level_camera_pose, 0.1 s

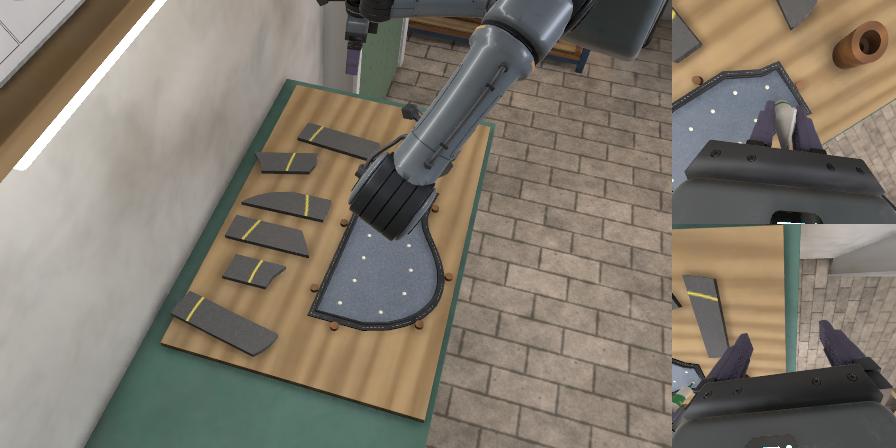R 70 976 1306, -5 100 -1, 13 2 99, 94. L 199 1007 951, -16 95 28, 87 0 49, 27. Base. Camera 1111, 2 78 63, 100 -3 0
R518744576495600499513502599094 L550752488484595528587500549027 B500500500

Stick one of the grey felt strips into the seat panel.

L550749488484595528587500549000
